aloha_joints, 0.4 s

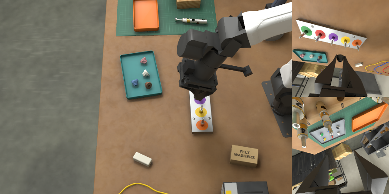R joints -10 -39 137 38 81 11, 303 -309 932, 70 3 -71, 20 95 24, 75. L joints 8 -17 127 46 91 1, 307 265 887, 39 -5 -92, 13 99 1, 21. Camera 545 932 1901, -7 -56 -83, -98 18 -3
[0.146, -0.297, 2.223, 0.808, 1.584, 0.013, 0.28, -0.180, -0.683, 2.393, 0.664, 1.414, 0.191, 1.00]

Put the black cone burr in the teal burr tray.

[0.350, -0.045, 1.975, 0.801, 1.669, 0.191, 0.14, -0.180, -0.683, 2.393, 0.664, 1.414, 0.191, 1.00]
